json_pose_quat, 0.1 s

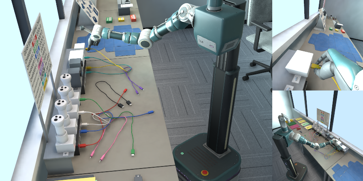R 404 -799 141, 36 -27 -89, -61 -79 0, 2, tips 12 35 123, 16 59 125, 6 45 63, -10 43 56, -22 42 51. Base. Camera 1246 1087 1168, -44 -69 -57, -82 57 -5
{"arm": {"position": [0.404, -0.799, 0.141], "rotation": [0.074, 0.920, -0.316, 0.219], "gripper": 0.002, "thumb": [0.012, 0.035, 0.123], "index": [0.016, 0.059, 0.125], "middle": [0.006, 0.045, 0.063], "ring": [-0.010, 0.043, 0.056], "little": [-0.022, 0.042, 0.051]}, "base": [0.000, 0.000, 0.000]}

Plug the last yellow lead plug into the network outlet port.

{"arm": {"position": [0.410, -0.802, 0.141], "rotation": [0.073, 0.917, -0.329, 0.215], "gripper": 0.000, "thumb": [0.022, 0.062, 0.111], "index": [0.022, 0.031, 0.111], "little": [-0.021, 0.041, 0.051]}}
